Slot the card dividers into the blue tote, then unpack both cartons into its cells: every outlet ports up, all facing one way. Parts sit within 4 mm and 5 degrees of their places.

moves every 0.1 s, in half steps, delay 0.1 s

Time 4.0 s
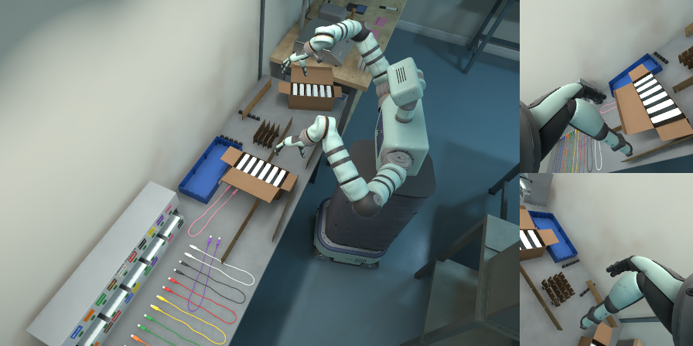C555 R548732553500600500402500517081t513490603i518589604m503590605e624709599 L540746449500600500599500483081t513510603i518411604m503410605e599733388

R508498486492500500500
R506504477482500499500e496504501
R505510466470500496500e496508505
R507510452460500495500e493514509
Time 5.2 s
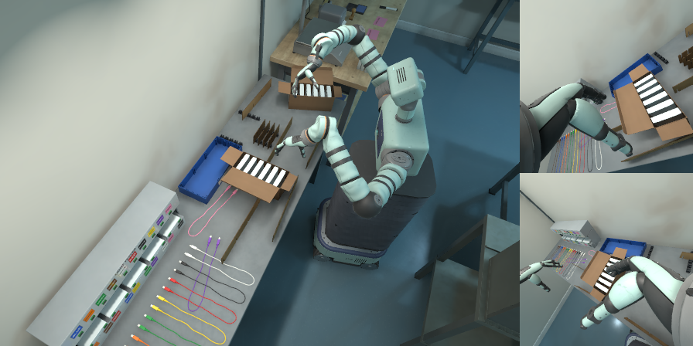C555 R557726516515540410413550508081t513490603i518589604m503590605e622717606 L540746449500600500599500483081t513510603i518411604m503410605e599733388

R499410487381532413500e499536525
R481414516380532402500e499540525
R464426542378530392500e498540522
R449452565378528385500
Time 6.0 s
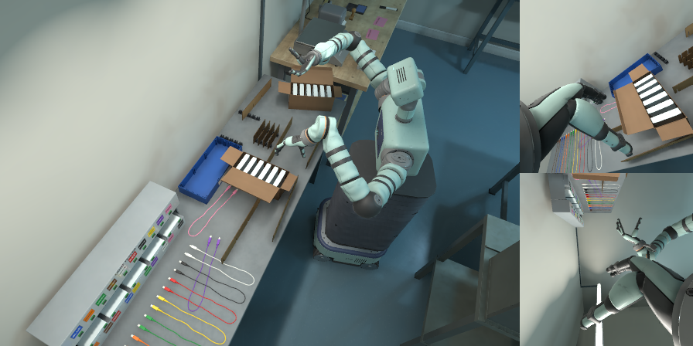C555 R539703534413453485503525403081t513490603i518589604m503590605e623731616 L540746449500600500599500483081t513510603i518411604m503410605e599733387

R475606576396534388500
R493618564405538395500e503532513
R512622553416540400500e499534510
R531618540428542408500e500528508
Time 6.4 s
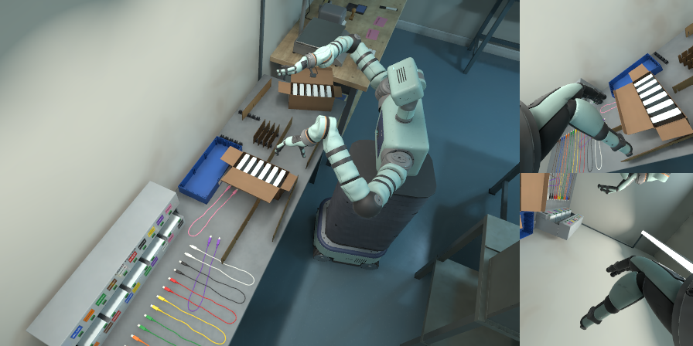C555 R534730550408536516469461413081t513490603i518589604m503590605e625737619 L540746449500600500599500483081t513510603i518411604m503410605e599733387

R546610529440542415500e503520505
R554598521451540422500e499516504
R560582515461536431500e499518504
R561568511471532438500e497520503
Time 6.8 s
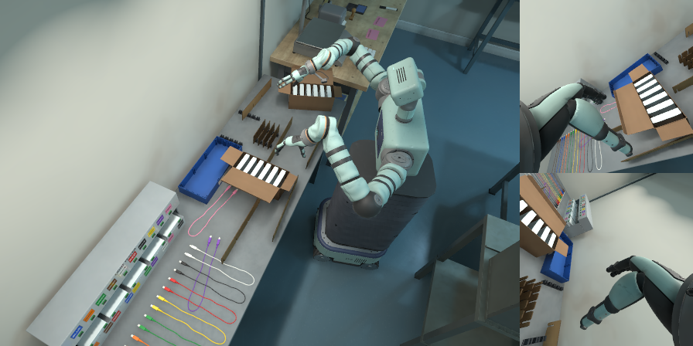C555 R545756557453588511422465448081t513490603i518589604m503590605e626742621 L540746449500600500599500483081t513510603i518411604m503410605e599733387

R558554510479528447500e499514504
R550542508485522456500e498512501
R542528505489518466500e498512501
R534518503492514475500e498506499
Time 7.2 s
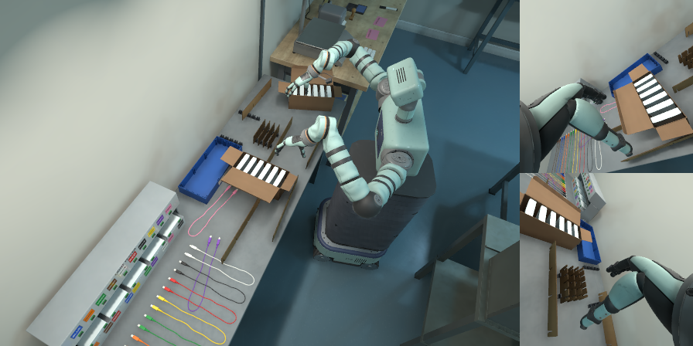C555 R557768558489599502405491469081t513490603i518589604m503590605e627746622 L540746449500600500599500483081t513510603i518411604m503410605e599733388

R525512501496508484500e498504499
R513504499498502491500
R504498501
hold
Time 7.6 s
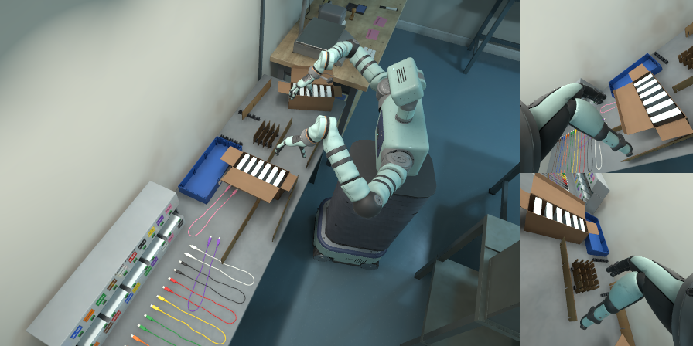C555 R562770559500600500403500474081t513490603i518589604m503590605e627747623 L541746449500600500599500483081t513510603i518411604m503410605e599733387

hold
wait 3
R504494499
hold
R504496499
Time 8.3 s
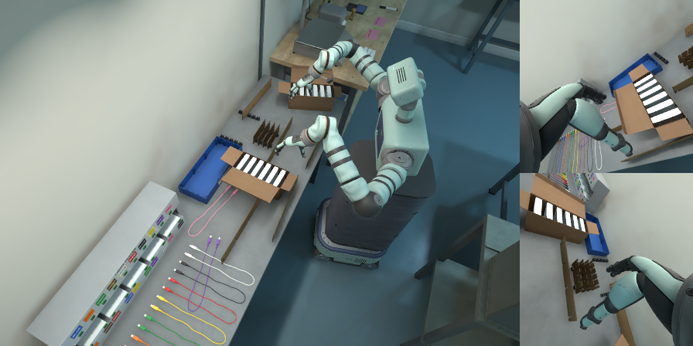C555 R562770559500600500403500474081t513490603i518589604m503590605e627746623 L540746449500600500599500483081t513510603i518411604m503410605e599733388

hold
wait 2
Rt509506502i500504498m500501500
Rt536527499i501513494m500509498
Rt550553486i503526484m500519495
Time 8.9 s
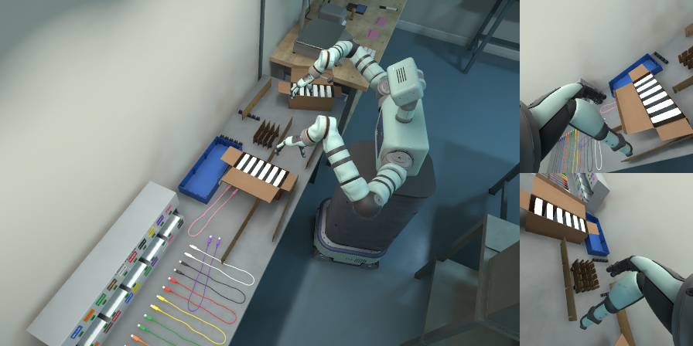C555 R562770559500600500404500474081t513490603i518589604m503590605e627746623 L540746449500600500599500483081t513510603i518411604m503410605e599733388

Rt540573469i504526481m500530488
Rt504576459i504520483m500527486
Rt487551470m500516490
Rt482526485i501504496m500508493
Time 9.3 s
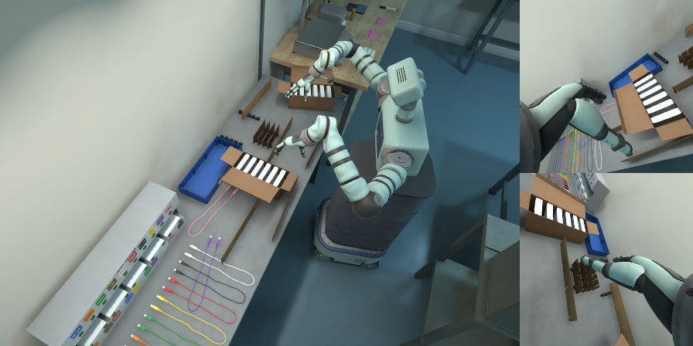C555 R562770559500600500403500474044t568559578i521614589m503618595e627746623 L540746449500600500599500483081t513510603i518411604m503410605e599733388

Rt490507497i498497503m500500499
Rt495493506i493474518m500476513
Rt491480510i492445523m500432509
Rt483468508i495436516m502417478
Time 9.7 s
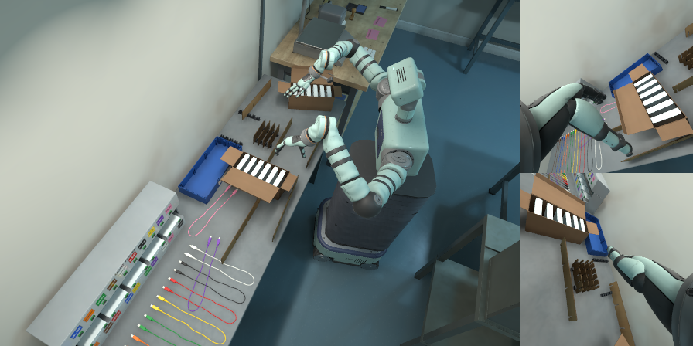C555 R562770559500600500404500474020t549583566i520612591m503620594e627746623 L540746449500600500599500483081t513510603i518411604m503410605e599733388

Rt473461498i498449505m502438460
Rm502474463
Rt486481496
Rt494493498i500496499m500499495
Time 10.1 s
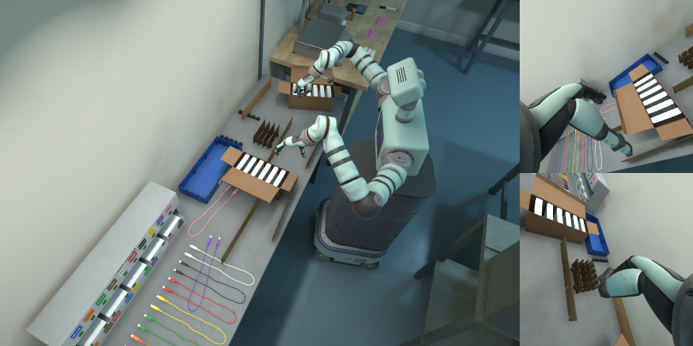C555 R562770559500600500404500474000t526546571i514548607m505537568e627746623 L540746449500600500599500483081t513510603i518411604m503410605e599733388

Rt498498499i500496499
Rt499499499i500496499
Rt499499499 Li501500500
Rt499499499 Li502500500m501500500
Rt499499499 Lm502500500
hold
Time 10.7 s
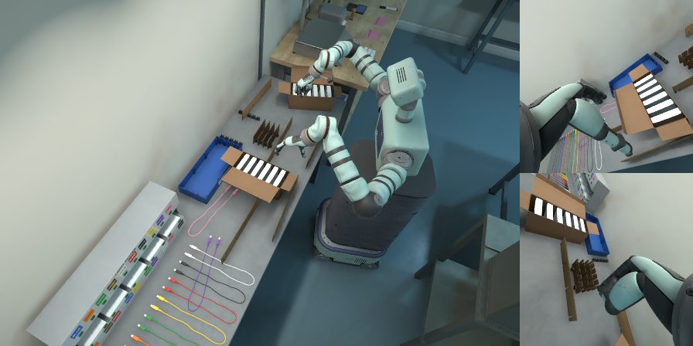C555 R562770559500600500404500474000t519538568i514541605m505536563e627746623 L540746449500600500599500483081t513510603i519411604m504410605e599733388

Rt499500500
Rt499500500
hold
Lt500499500i500504501m500502500
L504488493500502500500t500493501i500510501m500507500
L505478483501504502500t500488501i500514501m500512500
L508474471501508504500t500485501i500512500m500512500
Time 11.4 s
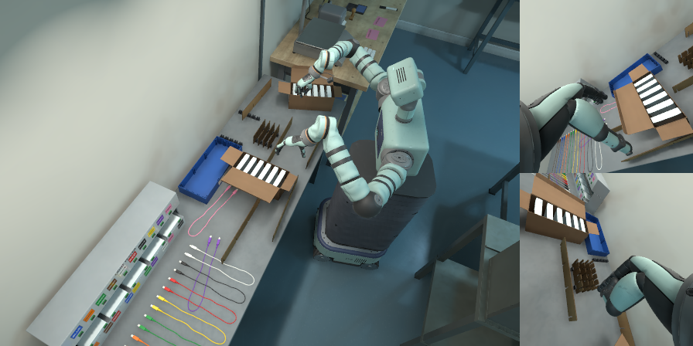C555 R562770559500600500404500474000t518537567i514540605m505536563e627746623 L541745449500600500598500482081t513508604i520415605m505413605e600733387

L509478461501512504500t500487500i500511500m500512500
L508500465501510504500t500488500i500511500m500512500
L506528472501508502500t500487500i500512500m500512500
L505560483501506502500t500487500i500511500m500512500
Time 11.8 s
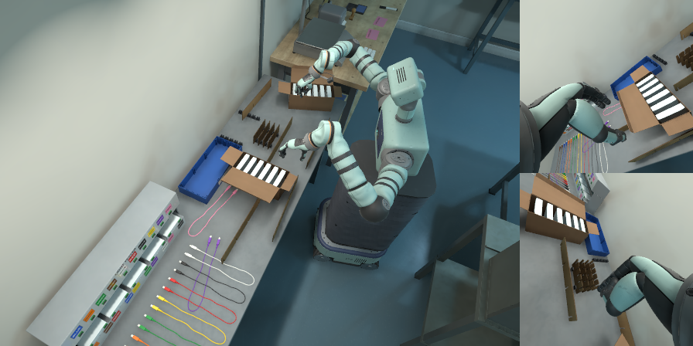C555 R562770559500600500404500474000t518537567i514540605m505536563e627746623 L542742442497600501597503475051t513492605i520431606m505428605e605734383

L503582488t500489500i500512500m500512500
L504596493500502500500t500490500i500506500m500512500
L504602495500502500500t500492500i500506500m500505500
L504604495500502500500t500496500i500504500m500505500
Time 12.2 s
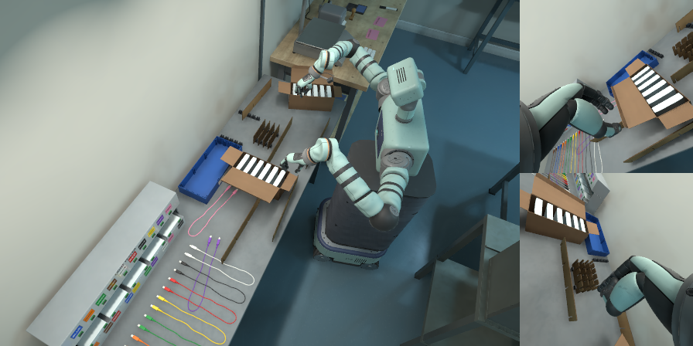C555 R562770558500600500404500474000t518537567i514540605m505536563e627746623 L542760438496600501596504472023t513479605i520444606m505442605e613737377

L504602493500502500500t500500499i500502500m500501500
L504602495t501491497i500506498m500507498
L504602495502502501500t500499500i500502500m500501500
L504604495t501492498i500505498m500504498
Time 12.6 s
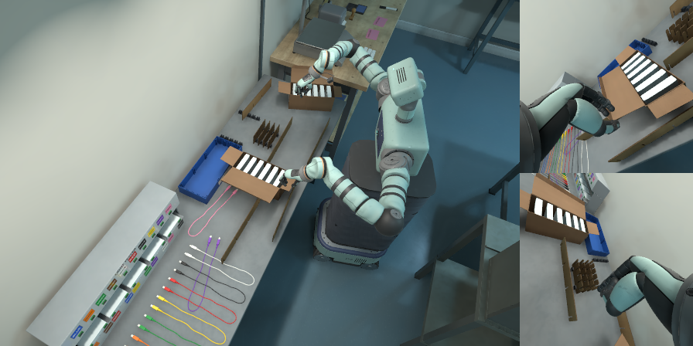C555 R562770558500600500404500474000t518537567i514540605m505536563e627746623 L542783437496600501596504471014t513474604i520448605m505447605e617740375

L504602495499502502500t501488496i499506498m500505498
L504594495t499502501i500498501m500499501
L504584495t499506502i500496501
L503562497
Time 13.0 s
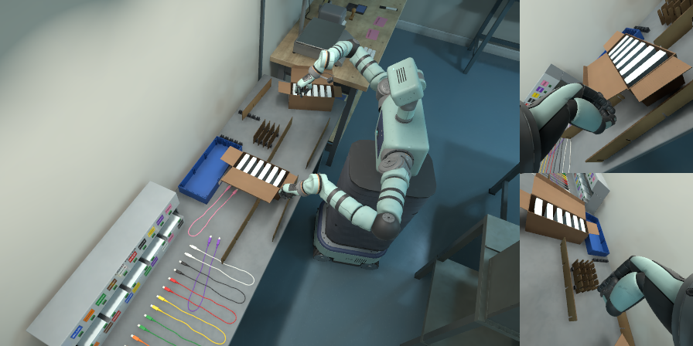C555 R562770558500600500404500474000t518537567i514540605m505536563e627746623 L542806436495600502595505470000t514465602i519453604m505452604e615747374

L502538499
L502518499500502500500
L502504501
hold
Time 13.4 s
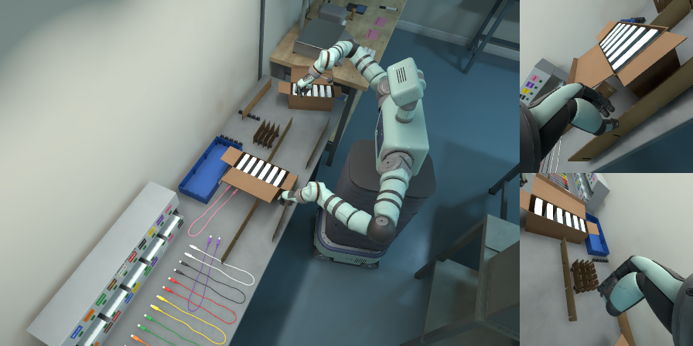C555 R562770558500600500404500474000t518537567i514540605m505536563e627746623 L542816435496600502595505469012t513473604i520448605m505448606e614751374

hold
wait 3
L504494499
hold
hold
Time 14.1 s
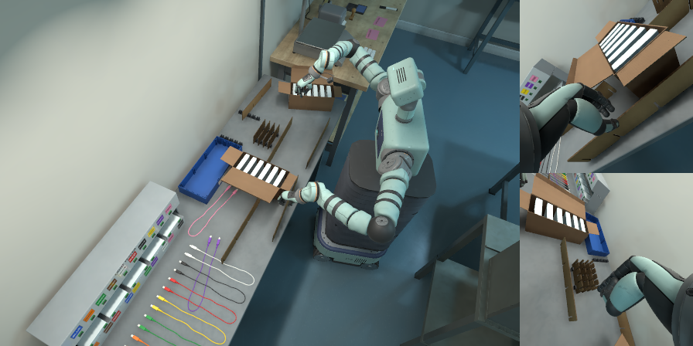C555 R562770558500600500404500474000t518537567i514540605m505536563e627746623 L543816435496600502595505469013t513473604i520448605m505448606e614751374

hold
L501506502
L501516502
L502522501499498502500
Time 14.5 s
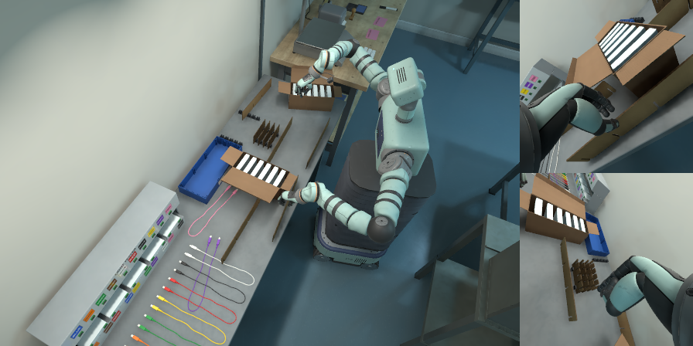C555 R562770558500600500404500474000t518537567i514540605m505536563e627746623 L543817435496600502595505469013t513473604i520448605m505448606e614751374

L502524501
L504522501
L502514501
L502506501
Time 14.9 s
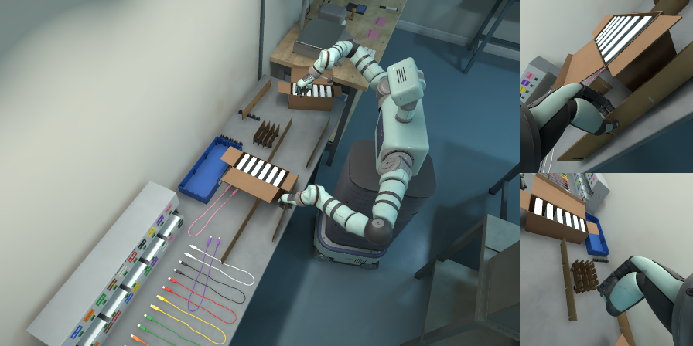C555 R562770558500600500404500474000t518537567i514540605m505536563e627746623 L543822435495600502595505470013t513473604i520448605m505448606e613755374

hold
hold
Lt500497500i500501501m500503500
Lt500495500i500503501m500506500
Li500504500
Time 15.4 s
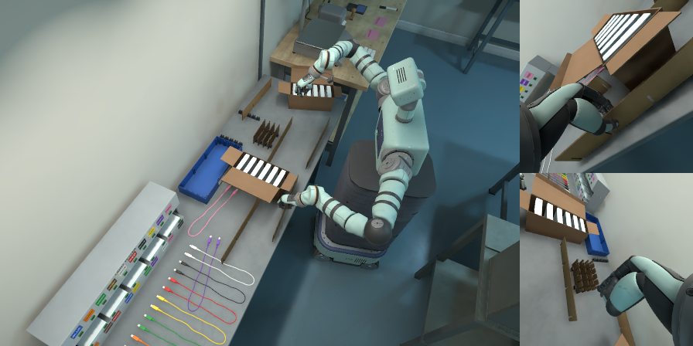C555 R562770558500600500404500474000t518537567i514540605m505536563e627746623 L543824435495600502595505470011t513472604i520448605m505449606e612755374

Lt500495500i500506500m500506500
Lt500496500i500506500m500506500
Lt500496500i500506500
Lt500498499i500502499m500502498
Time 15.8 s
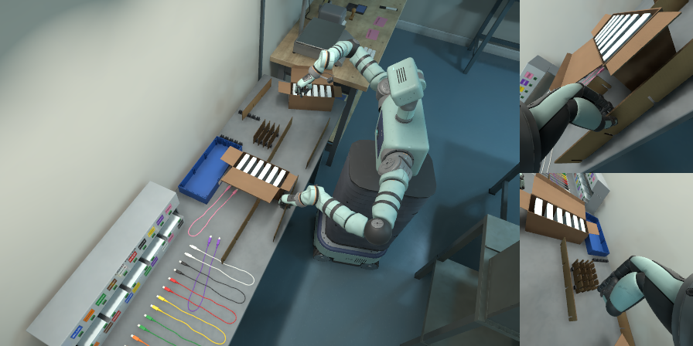C555 R562770558500600500404500474000t518537567i514540605m505536563e627746623 L543824435495600502595505470001t513468605i520454606m506455607e612755374

Lt501493497i499502498m500503497
Lt501491496i499502498m499504497
L502498501
Li500504499
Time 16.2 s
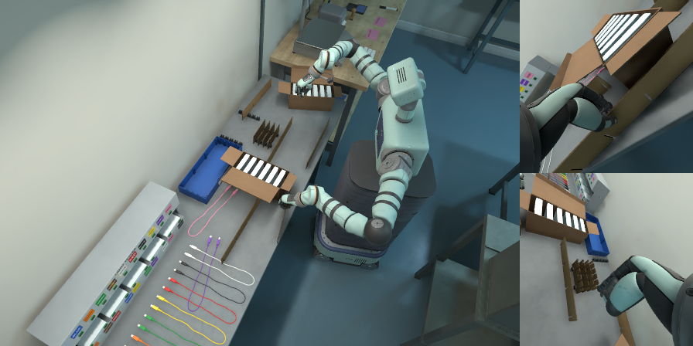C555 R562770558500600500404500474000t518537567i514540605m505536563e627746623 L543824435495600502595505470000t513467604i520455605m505456605e612755374

Lt500493498
hold
hold
L502494501
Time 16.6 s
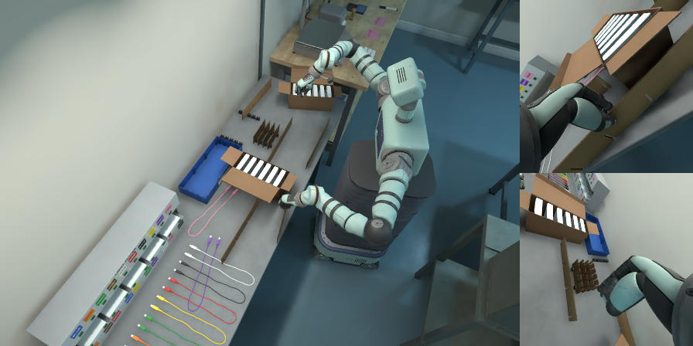C555 R562770558500600500404500474000t518537567i514540605m505536563e627746623 L543824435495600502595505470000t513467604i520455605m505456605e612755374

L504486499
L509478498
L521480493
L534486489
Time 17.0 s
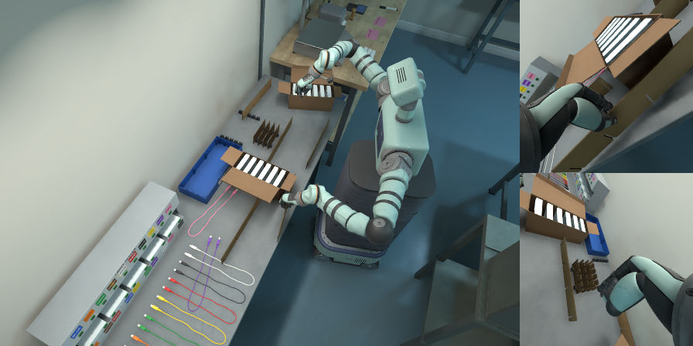C555 R562770558500600500404500474000t518537567i514540605m505536563e627746623 L544821435495600502595506470000t513467604i520455605m505456605e613754374

L535482487
L525470490
L514450495
R500498500 L504428499
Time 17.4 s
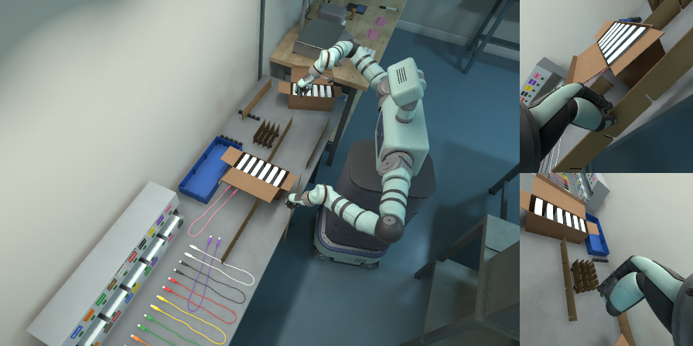C555 R562770558500600500404500474000t518537567i514540605m505536563e627746623 L550816433495600502595506470000t513467604i520455605m505456605e619747372

R499502489500498500500 L502408501
R496506476500494500500 L502398501
R491512456499490502500 L502394501
R487520436499486502500 L501394498
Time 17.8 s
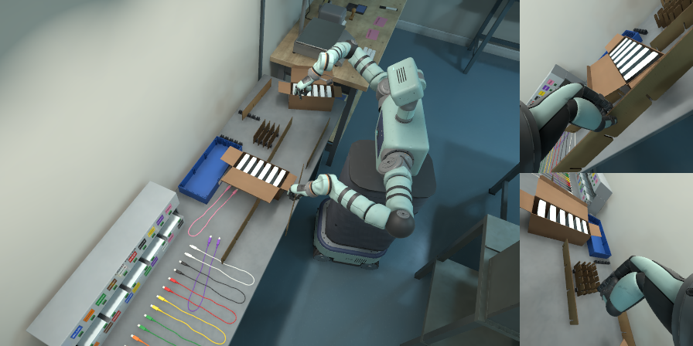C555 R561771555500600500404500471000t518537567i514540605m505536563e625747621 L550796433495600501595506470000t513467604i520455605m505456605e625738373

R483526420500482500500 L492400492
R481530412500480500500 L479412480
R480530407499478502500 L461434462501500498500
R478530407499478502500 L444456447
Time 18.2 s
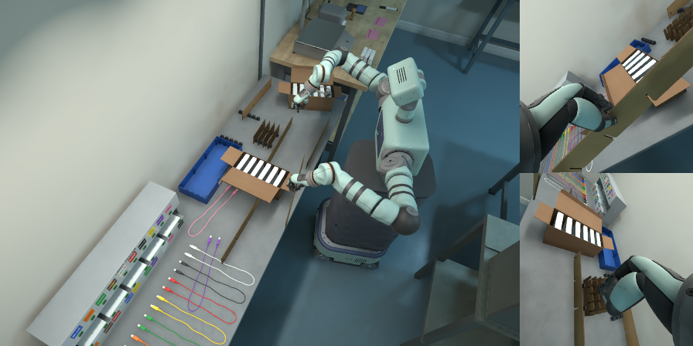C555 R557778537500600500409501458000t518537567i514540605m505536563e612751612 L546776429495600501595505470000t513467604i520455605m505456605e628734373

R478530407500478500500 L434476438501498498500
R480532407500478500500e449538430 L429490433499498498500
R480532407498478501500 L425496432498498499500e452524509
R480530407498478501500 L424498431498496499500
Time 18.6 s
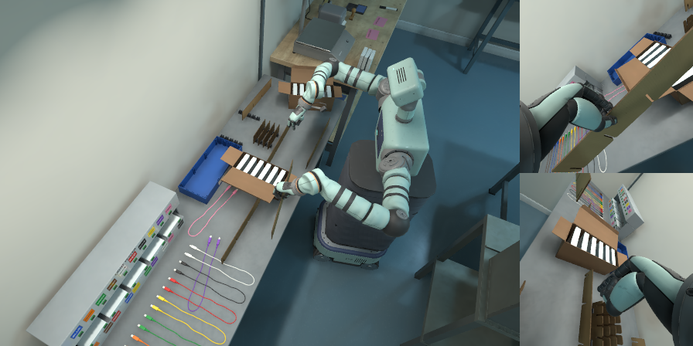C555 R552784519501600501417501445000t518537567i514540605m505536563e600757598 L533772417497600502595503470000t513467604i520455605m505456605e621739374

R481530410499480502500 L425498432
R481532410499480502500 L427500432496498499500
R479530409498478501500 L427500434
R479530409498478501500 L432502440
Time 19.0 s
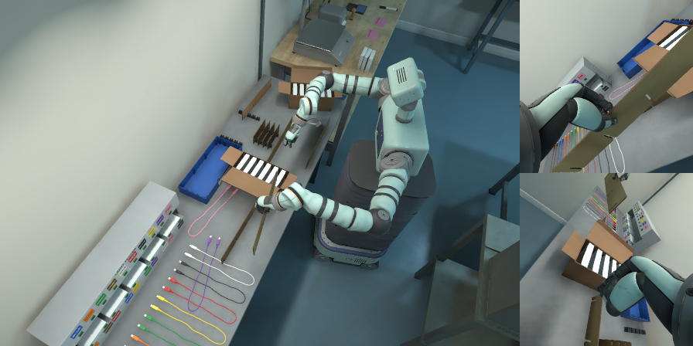C555 R547792495501600501428501431000t518537567i514540605m505536563e592763580 L514772400499600501596501471000t513467604i520455605m505456605e609744378

R479530409499478502500 L449506453496496499500
R479530411499480502500 L465512468
R483526419497482503500 L484518483
R486520432497484503500 L499520496
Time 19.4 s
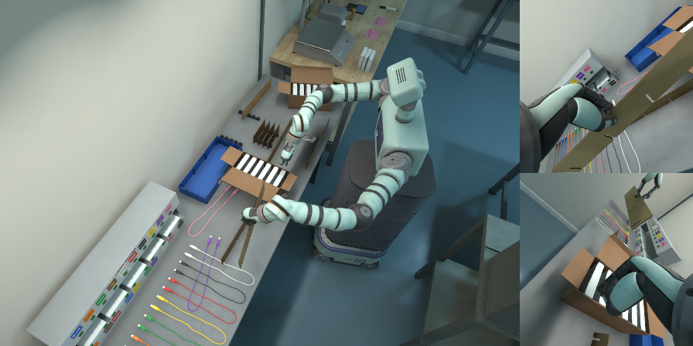C555 R542800475501600501440501420000t518537567i514540605m505536563e589767560 L504775390500600501596500472000t513467604i520455605m505456605e597749385

R491514452498488501500 L504510501
R493508471499492502500 L503500503t500492497i498504498
R497502489
hold
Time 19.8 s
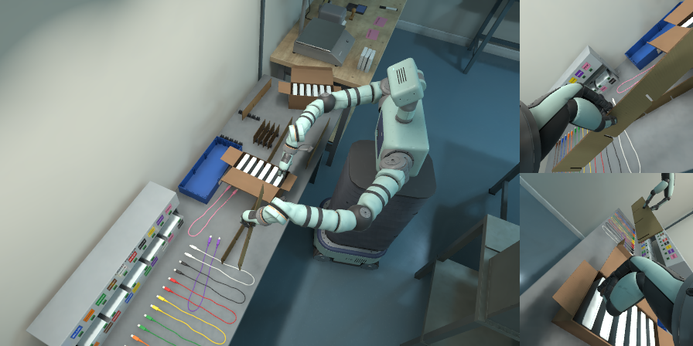C555 R540803465500600501447501415000t518537567i514540605m505536563e591769547 L503777389500600500596500473000t513467604i520455605m505456605e597750385

hold
R502496501
hold
R504496501
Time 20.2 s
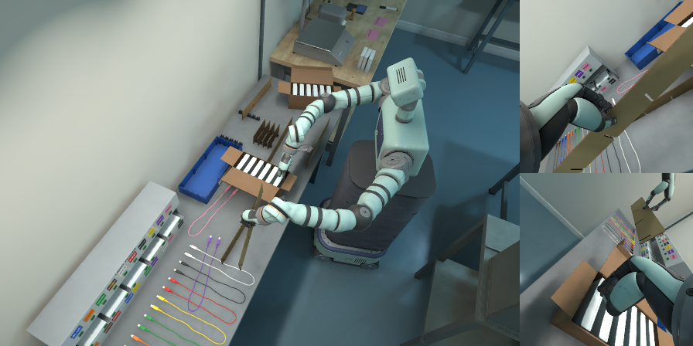C555 R539803465500600501447500415000t518537567i514540605m505536563e591769546 L503777390500600500596500473000t512467604i519455605m505456605e596750385

hold
hold
R503496505
R505496505 L505496504
hold
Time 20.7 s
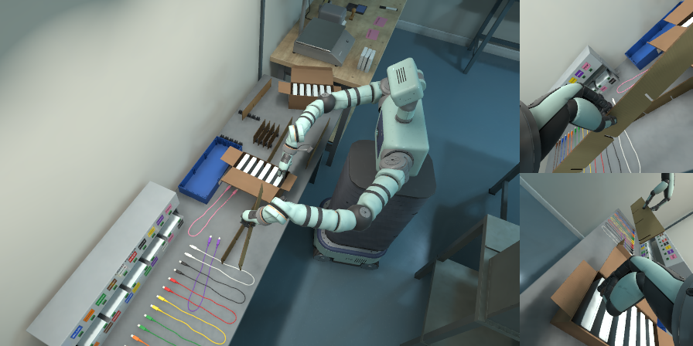C555 R540803465500600501447500415000t518537567i514540605m505536563e591769546 L503777390500600500596500473000t512467604i519455605m505456605e597750385

hold
L503494503
hold
R503504503 L503496503
R503514503
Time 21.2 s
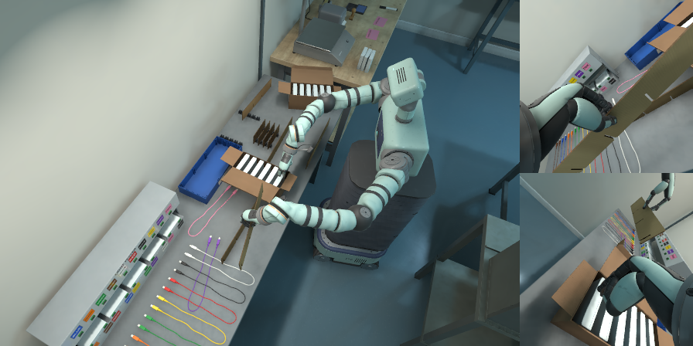C555 R540803465500600501447500415000t518537567i514540605m505536563e591769547 L504777390500600500596500473000t512467604i519455605m505456605e597750385

R504520501
R504522501498500499500
R504520501
R503516503
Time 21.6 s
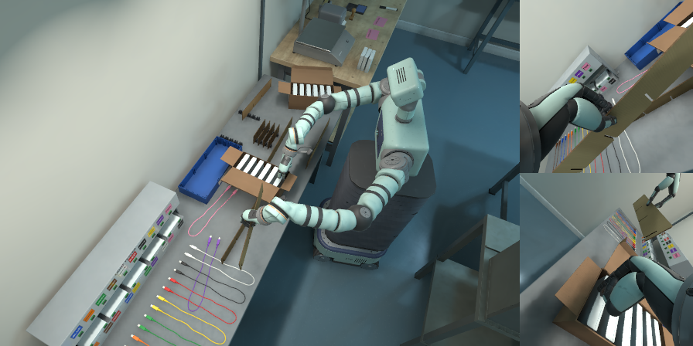C555 R540808465500600500447500415000t518537567i514540605m505536563e591772547 L504777390500600500596500473000t512467604i519455605m505456605e597750385

R501512502
R501510502
R506506502
R511500499
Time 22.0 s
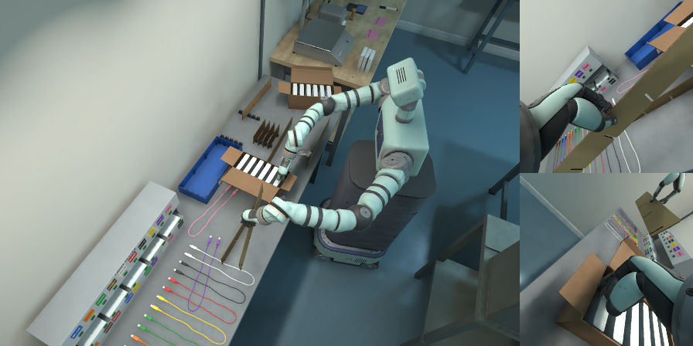C555 R540811465500600500447500415000t518537567i514540605m505536563e591774547 L504777390500600500596500473000t512467604i519455605m505456605e597750385

R516496496
R521496493
R524496490
R525496490
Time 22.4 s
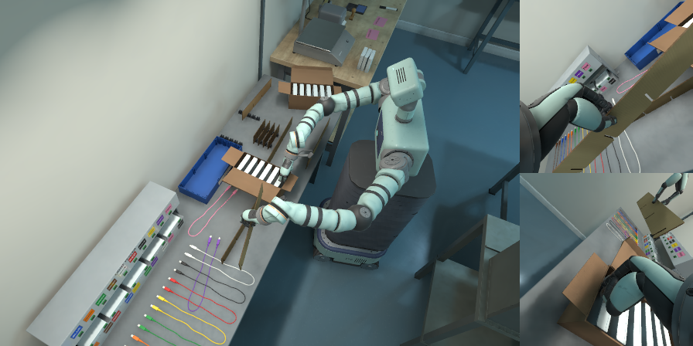C555 R542812464500600500447500415000t518537567i514541605m505536563e591775547 L503777390500600500596500473000t512467604i519455605m505456605e597750385

R525496490
R524496490
R521496491
R518496495
